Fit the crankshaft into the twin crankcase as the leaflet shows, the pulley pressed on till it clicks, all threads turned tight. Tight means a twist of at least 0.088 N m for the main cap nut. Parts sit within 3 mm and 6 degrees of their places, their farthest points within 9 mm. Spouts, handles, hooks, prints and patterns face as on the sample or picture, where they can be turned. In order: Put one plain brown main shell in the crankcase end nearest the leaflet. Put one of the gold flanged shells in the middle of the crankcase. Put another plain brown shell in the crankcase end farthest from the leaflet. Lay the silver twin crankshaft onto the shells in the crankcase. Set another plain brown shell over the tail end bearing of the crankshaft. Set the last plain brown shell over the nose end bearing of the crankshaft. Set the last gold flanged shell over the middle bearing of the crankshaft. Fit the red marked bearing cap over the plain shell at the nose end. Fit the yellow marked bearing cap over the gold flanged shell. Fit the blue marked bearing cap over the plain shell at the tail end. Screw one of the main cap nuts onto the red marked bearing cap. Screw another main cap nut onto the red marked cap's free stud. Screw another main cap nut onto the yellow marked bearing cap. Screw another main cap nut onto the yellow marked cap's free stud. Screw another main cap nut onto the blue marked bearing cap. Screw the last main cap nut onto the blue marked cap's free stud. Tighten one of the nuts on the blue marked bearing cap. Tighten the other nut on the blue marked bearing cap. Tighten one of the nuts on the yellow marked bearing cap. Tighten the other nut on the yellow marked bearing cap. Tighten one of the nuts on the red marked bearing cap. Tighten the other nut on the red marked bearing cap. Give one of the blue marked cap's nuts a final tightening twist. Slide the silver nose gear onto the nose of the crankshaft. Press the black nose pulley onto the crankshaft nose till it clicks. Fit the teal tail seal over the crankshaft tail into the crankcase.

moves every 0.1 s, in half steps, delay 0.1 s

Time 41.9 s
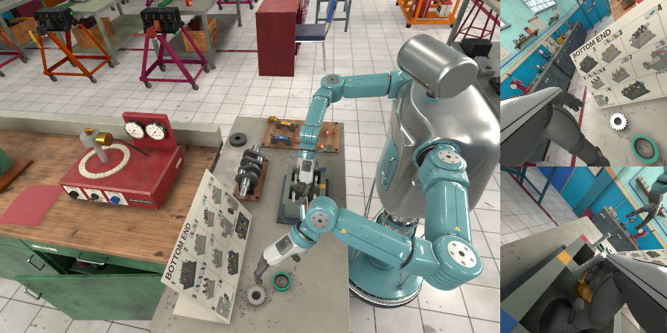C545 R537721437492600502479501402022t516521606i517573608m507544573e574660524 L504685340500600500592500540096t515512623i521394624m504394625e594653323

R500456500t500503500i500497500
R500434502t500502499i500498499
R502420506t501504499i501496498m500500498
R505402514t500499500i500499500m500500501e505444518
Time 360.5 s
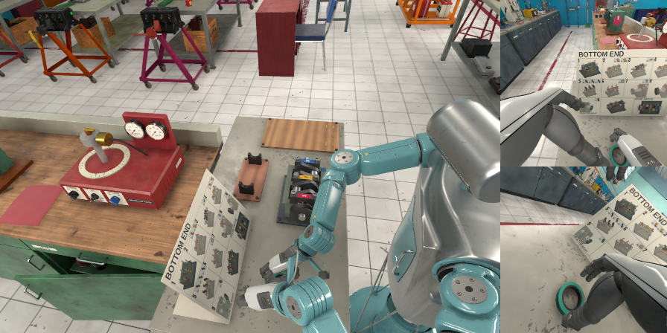C545 R507727352500600500400500495075t515502625i524591626m506592625e565673419 L495682325512583555595474519096t515512623i523399626m506394625e550658243

L463518434467508512500
L463516434467510512500
L463512434465510511500
L463506436465510511500
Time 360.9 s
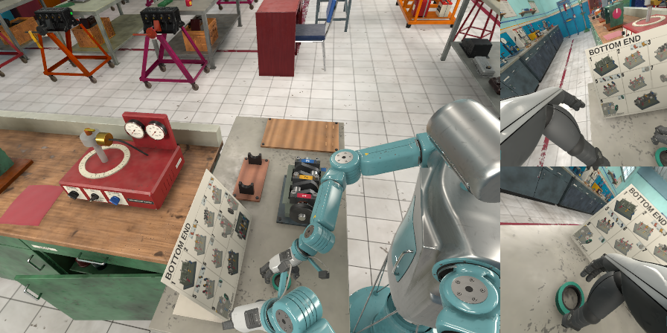C545 R507727352500600500400500495075t515502625i524591626m506592625e565673419 L487686310507594532598487517096t515512623i523399626m506394625e551658242

L461498437467510510500
L463492436467508510500
L470488448473508508500
L479486463478506506500
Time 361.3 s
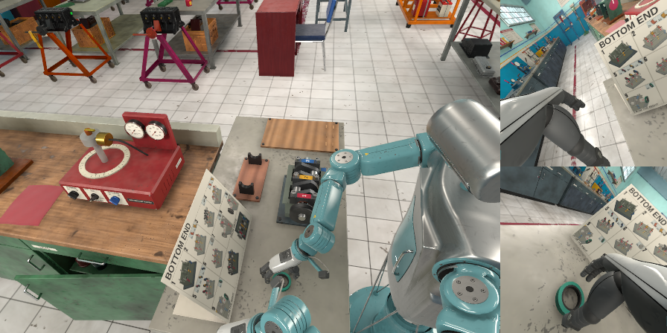C545 R507727352500600500400500495075t515502625i524591626m506592625e565673419 L479686295502600508599497512096t515512623i523399626m506394625e550658243

L489490481
L495496492494500500500
L498500498498500500500
hold
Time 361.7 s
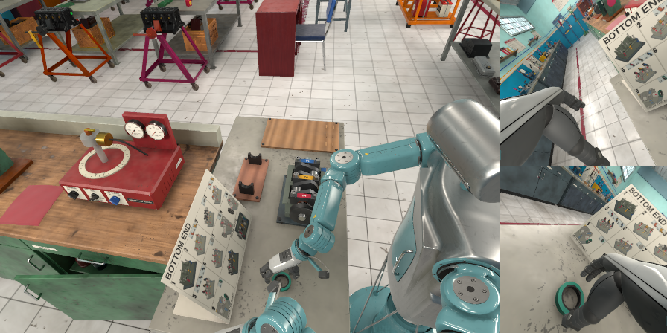C545 R507727352500600500400500495075t515502625i524591626m506592625e565673419 L476684291500600500599500510096t515512623i523399626m506394625e549658243

hold
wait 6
R500514500
R500526500
R500530500
